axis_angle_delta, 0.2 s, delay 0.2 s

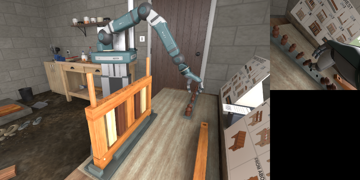R 178 634 883, 0 0 -100, 21 98 0, 27, tips 15 26 124, 21 68 125, 4 68 125. Base. Camera 1042 437 1199, -92 -21 -34, -21 98 -2

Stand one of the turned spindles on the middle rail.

position: 0.0 0.0 -2.5; rotation: 0.92 0.37 0.10 0.2; gripper: 2.7; thumb: 0.0 0.0 0.0; index: 0.0 0.0 0.0; middle: 0.0 -0.1 0.0
base: 0.0 0.0 0.0
